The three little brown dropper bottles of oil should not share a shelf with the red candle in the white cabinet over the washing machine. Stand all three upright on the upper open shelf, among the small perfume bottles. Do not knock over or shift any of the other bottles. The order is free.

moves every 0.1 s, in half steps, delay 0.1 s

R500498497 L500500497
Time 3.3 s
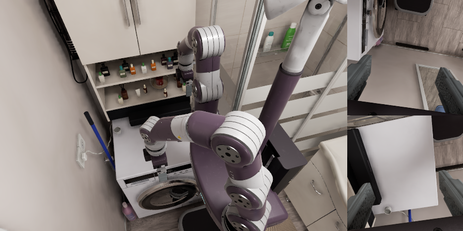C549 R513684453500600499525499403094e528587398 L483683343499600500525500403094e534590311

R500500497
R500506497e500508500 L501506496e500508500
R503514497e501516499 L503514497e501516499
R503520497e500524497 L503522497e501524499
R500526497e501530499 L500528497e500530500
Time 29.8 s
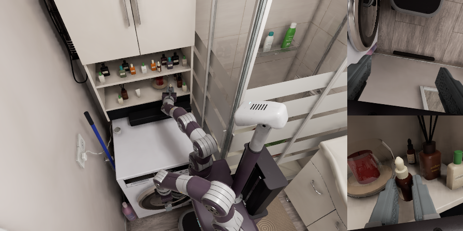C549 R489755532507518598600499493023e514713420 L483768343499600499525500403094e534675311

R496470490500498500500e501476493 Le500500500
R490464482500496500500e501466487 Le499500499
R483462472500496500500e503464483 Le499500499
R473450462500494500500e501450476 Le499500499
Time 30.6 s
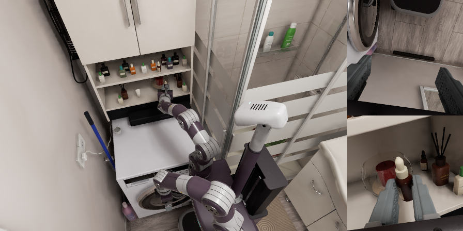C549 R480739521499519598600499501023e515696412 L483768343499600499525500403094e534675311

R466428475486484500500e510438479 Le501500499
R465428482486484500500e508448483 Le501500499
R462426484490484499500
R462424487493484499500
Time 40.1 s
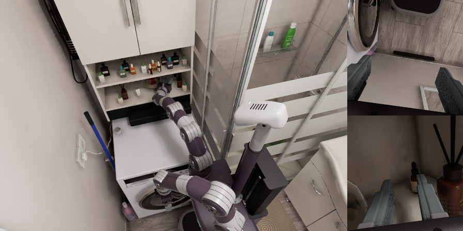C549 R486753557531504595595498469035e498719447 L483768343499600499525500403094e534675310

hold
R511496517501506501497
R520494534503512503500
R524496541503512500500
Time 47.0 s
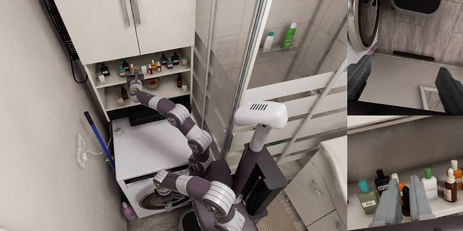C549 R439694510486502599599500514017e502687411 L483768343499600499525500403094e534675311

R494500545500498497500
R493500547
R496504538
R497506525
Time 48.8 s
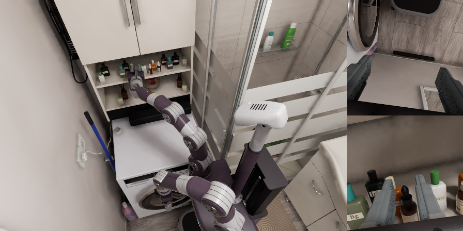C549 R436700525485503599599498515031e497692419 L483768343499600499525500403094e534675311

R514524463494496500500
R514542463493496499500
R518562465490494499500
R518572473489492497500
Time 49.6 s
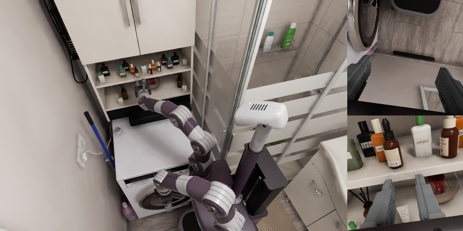C549 R442722513475516596597500525031e505691412 L483768343499600499525500403094e534675311

R507600527479482493500
R507602533479482493500
R509596534482484493500
R506578528486486494500
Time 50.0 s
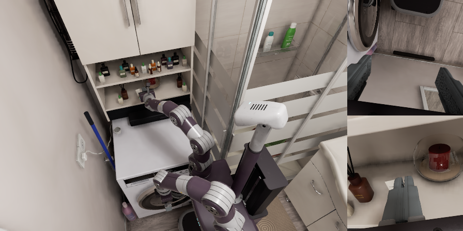C549 R444743518466531589593499536002e505696419 L483768343499600500525500403094e534675311

R504558521490488496500
R504530510
hold
hold
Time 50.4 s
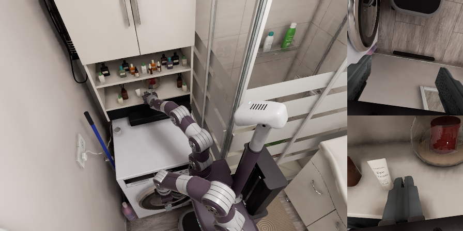C549 R445757523460539583590500544002e505704424 L483768343499600499525500403094e534675310

R501496499500498500500
hold
hold
hold
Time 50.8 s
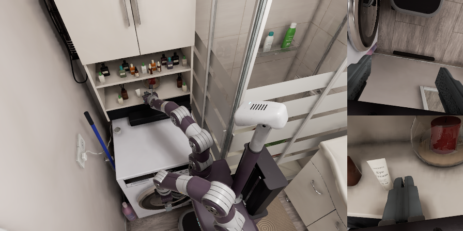C549 R445757523459539583590500544002e505704424 L483768343499600499525500403094e534675311

hold
R500496497
R497496497
hold
hold
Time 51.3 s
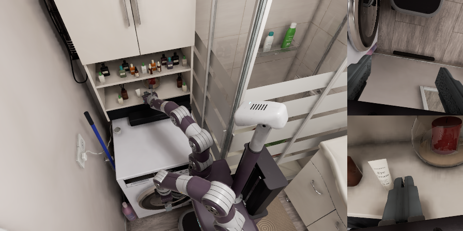C549 R444757523459539583590500544002e505704424 L483768343499600499525500403094e534675311

hold
R496502516
R489508534500502500500
R485510544
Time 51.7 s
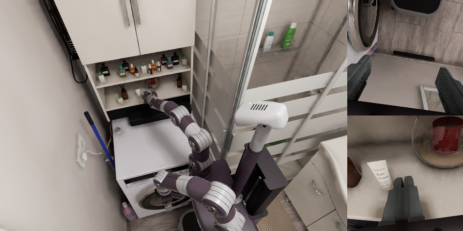C549 R443757526459539583590500544002e504705425 L483768343499600500525500403094e534675311

R483508545
R483504545
R483504542
R483502542
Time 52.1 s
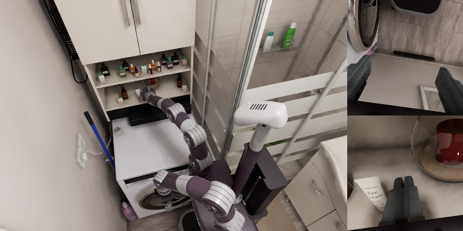C549 R439760536460540583590500544002e499709434 L483768343499600500525500403094e534675311

R482500544501502501500
R482498538
R486498531
R496496524
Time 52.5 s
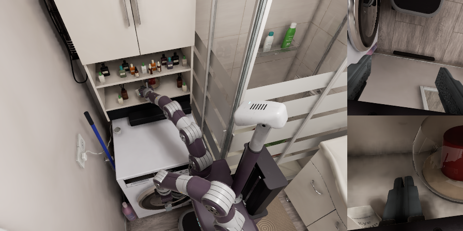C549 R435761545461539583590500543002e495712442 L483768343499600500525500403094e534675310

R506494520500500500500
R516494518
R523496517
R525496517
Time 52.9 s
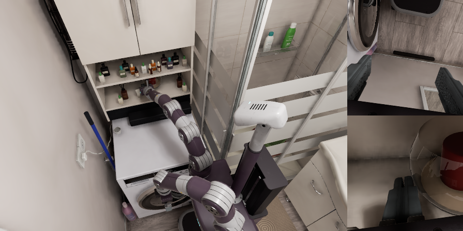C549 R436761549461540583590500543002e494713445 L483768343499600500525500403094e534675310

R524496516
R525496517
R527496516
R525496514
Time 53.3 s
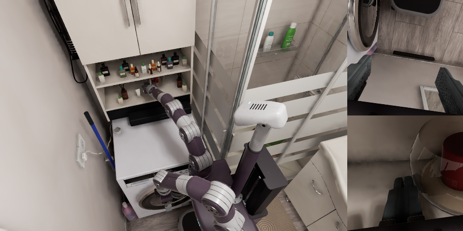C549 R441761553461540583590500543002e497715447 L483768343499600499525500403094e534675310

R521496513
R516498507
R508498503
hold
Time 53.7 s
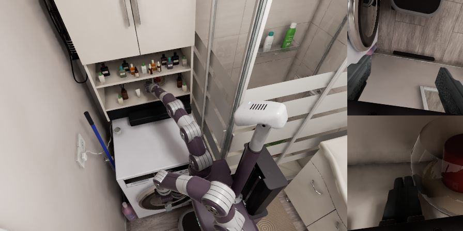C549 R444761555460540583590500543002e499716448 L483768343499600499525500403094e534675310

hold
R504498482503502500500
R508498460
R520494438504502501500
R531494421506500503500
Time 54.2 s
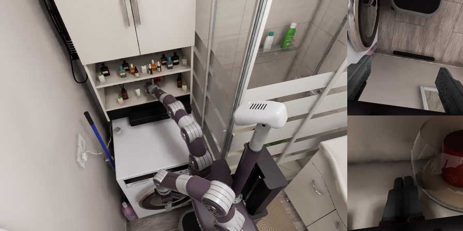C549 R445761552461539584591500542002e500716445 L483768343500600499525499403094e534675311

R539496409506502503500
R544496405506504503500
R547492405506506503500e541482414 Le500500500
R545486407506508503540e537458424 Le501500501
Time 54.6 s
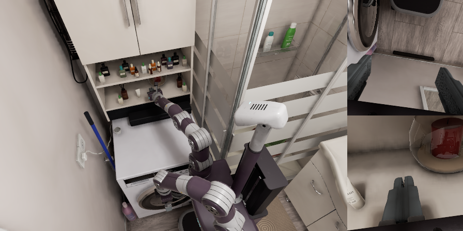C549 R453760534462533586591499541002e509719426 L483768343500600499525499403094e534675311

R539484418504508501540e527442439 Le501500499
R535486431504508501540e516424462 Le500502500
R530488439503508503519e506420477 Le499502499
R525490446501506501500e504432482 Le500502500
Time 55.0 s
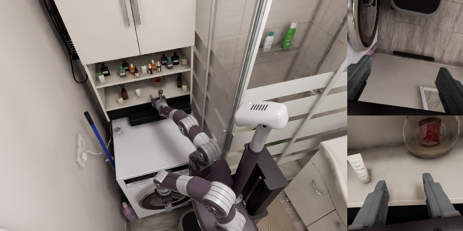C549 R462757516466529590593499536051e515707412 L484768343500600499525499403094e534675311

R518492459501504501500e501456487 Le501500499
R510494479
R503498494500502500500
hold
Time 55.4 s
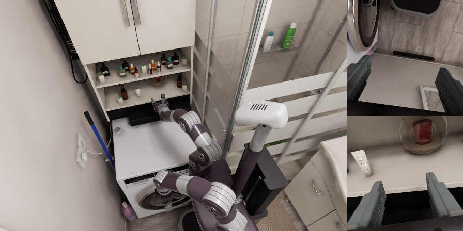C549 R466755508468527591594500533060e516697409 L483768343499600499525500403094e534676310

hold
R501496496
hold
hold
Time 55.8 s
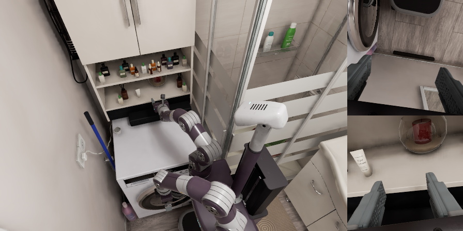C549 R466755508469527591595500532060e516697409 L483768343499600499525500403094e534676310

hold
hold
hold
hold
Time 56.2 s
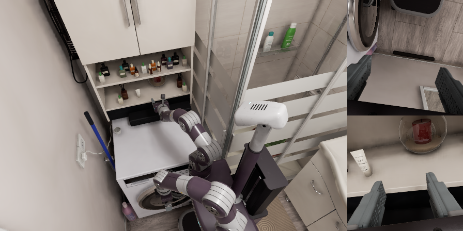C549 R466755508469527591595500532060e516697409 L483768343499600499525500403094e534676310

hold
hold
hold
hold
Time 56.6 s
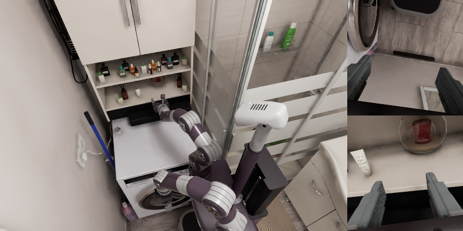C549 R466755508469527591595500532060e516697409 L483768343499600499525500403094e534676310

done
